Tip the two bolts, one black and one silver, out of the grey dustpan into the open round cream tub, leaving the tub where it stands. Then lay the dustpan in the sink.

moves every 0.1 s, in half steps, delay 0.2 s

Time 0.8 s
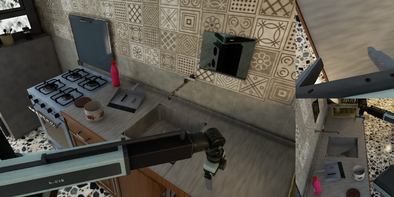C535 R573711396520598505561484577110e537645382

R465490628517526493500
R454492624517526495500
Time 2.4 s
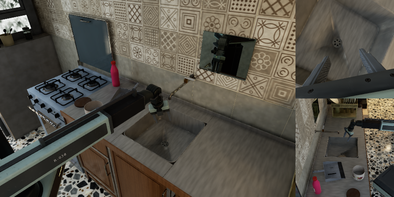C535 R516709493521595524598479500072e487645455

R442496618510520510493
R451496623512518508500
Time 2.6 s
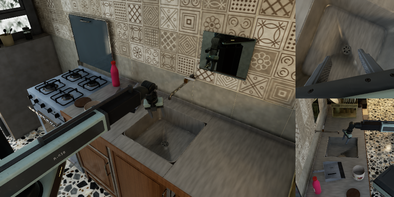C535 R508709504519595525598483491066e482646464

R456496626511516506496
R460494627511514506500
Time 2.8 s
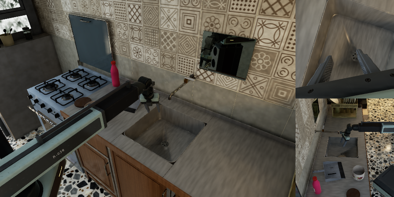C535 R502709517518595527598486483059e478645475

R462492627513514504500
R464490627515512503500
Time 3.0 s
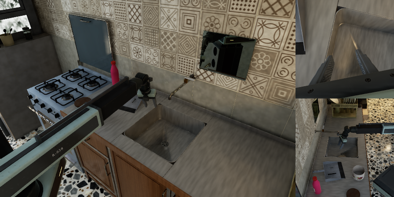C535 R498708531518594529597489476055e474645487

R462488627515512503500
R462486627517510503500
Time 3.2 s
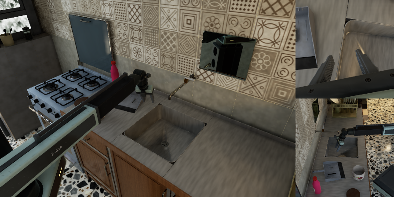C535 R494708545518593532595492471055e471645498

R460484627517510503500
R467486608514508501500
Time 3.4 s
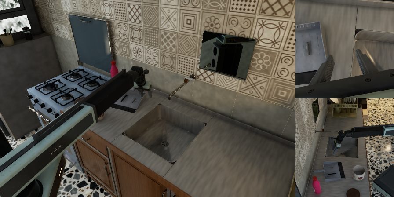C535 R489707559518591536594495466055e468645508

R474488580513504502500
R486492545510502500500
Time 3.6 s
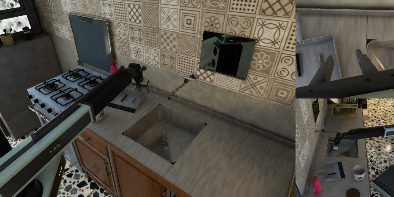C535 R485705572519590540593498463055e464645519

R495496517
hold
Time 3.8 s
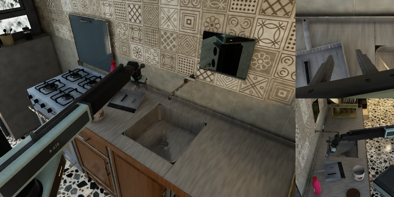C535 R483704579519588544592500461055e462645526

R502498498
hold
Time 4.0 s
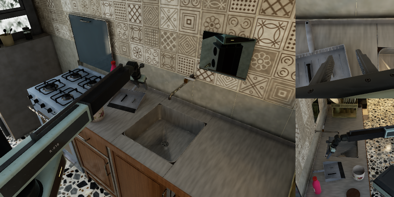C535 R482704581519587545592500461055e461646527

hold
hold
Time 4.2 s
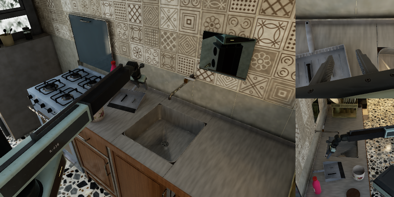C535 R482704580519587545592500461055e461646526

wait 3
R500508500e502508500
R500522500e502522500
R500538500e502536502
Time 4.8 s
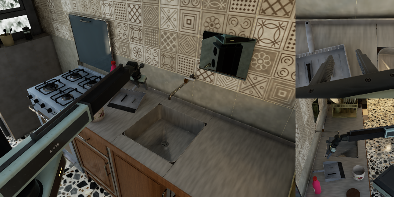C535 R482704580519587545592500461055e461646526

R500550500e503544506
R500560500e506546509
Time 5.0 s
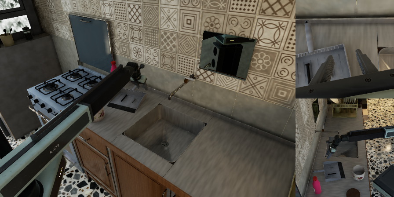C535 R482706580519587545592500461055e461648526

R500558500e505544507
R500554500e503544504
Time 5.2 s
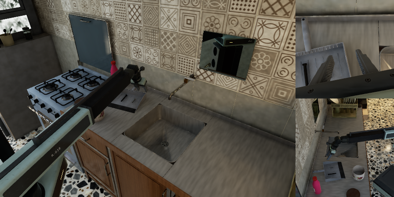C535 R482711580519588544592500461055e461652527

R500552500e502544502
R500552500e502544500
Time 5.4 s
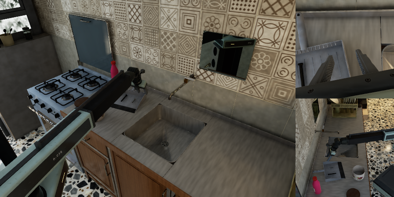C535 R482717580518588543592500461055e461657527

R500554500e502544502
R500552500e502544500
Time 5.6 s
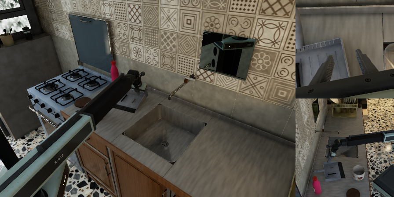C535 R482722580518588543592500461055e461662527

R500546500e499544496
R500534500e499540492
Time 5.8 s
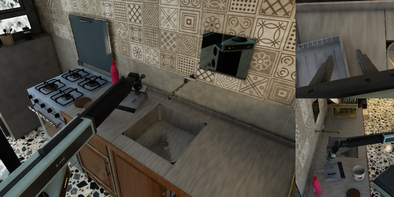C535 R482727580518588543592500461055e461667527

R500518500e499522494
hold
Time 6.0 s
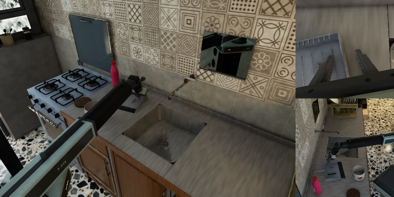C535 R482731580519588544592500461055e461672527

hold
hold
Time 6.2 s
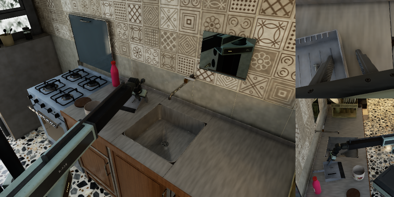C535 R482734580519587545592500461055e461675526

hold
R496500503
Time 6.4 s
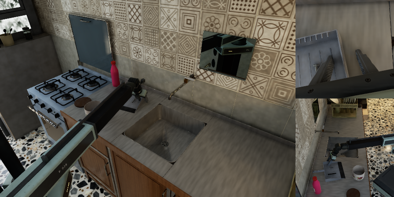C535 R482734580519587545592500461055e461675526

R495500505500500500460
R497500505500500500460
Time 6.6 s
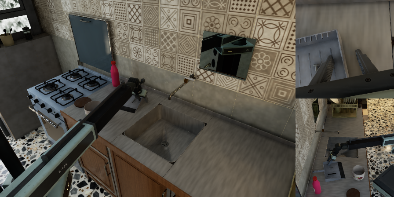C535 R482734580519587545592500461055e461675526

R498500502500500500460
hold
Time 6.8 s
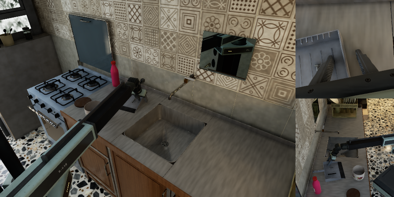C535 R482734581519587545592500461055e460675527

R500498500500500500468
hold
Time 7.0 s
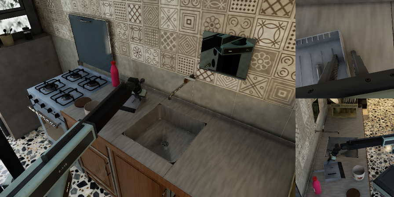C535 R482734581519587545592500461017e460675527

hold
hold
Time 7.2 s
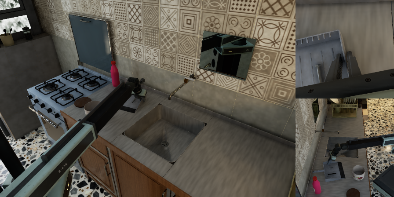C535 R482734581519587545592500461015e460675527

hold
hold
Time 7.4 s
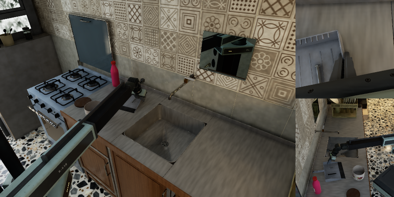C535 R482734581519587545592500461003e460675527

R500496500
R500488500e502490500
R500478500e502478500
R500466498e504468499
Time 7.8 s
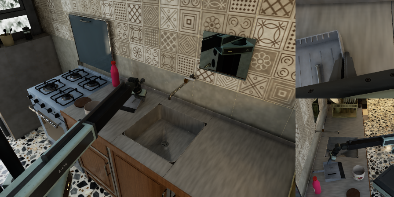C535 R482734581519587545592500461003e460675527

R500456498e505460495
R500446498501500504500e502456491
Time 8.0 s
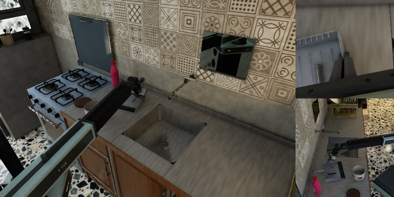C535 R482732581520587544592499461003e460673528

R498438500e500454488
R498442500e501456492
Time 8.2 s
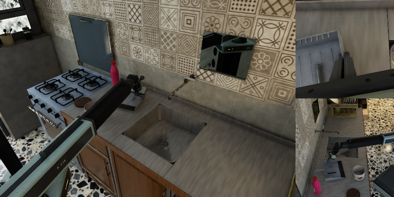C535 R482727581520587544592499461003e460669527

R498444498499500506500e503456493
R500446500e504456497
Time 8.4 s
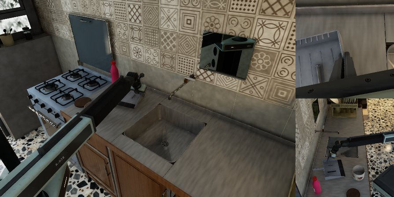C535 R482722581520587546592499461003e459663527

R500444500e502456498
R500446500e500456498
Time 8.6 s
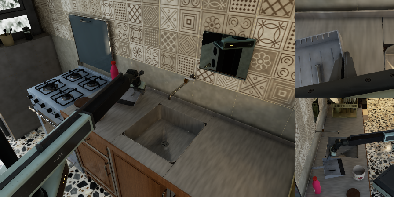C535 R482716581520586546592500461003e459658526

R500446498e500456498
R500444498e500456498
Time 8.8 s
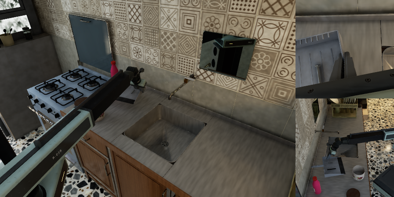C535 R482711581520586547592500461003e460653526

R500446498e500456498
R500446500e500456500
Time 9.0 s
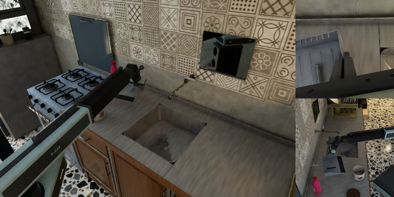C535 R482706581520586547592500461003e460648526

R500446500e500456500
R498446498e500456498
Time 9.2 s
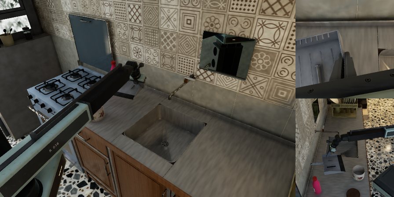C535 R482701581520586547592500461003e460643526

R498446498e500456498
R500448500e500456500
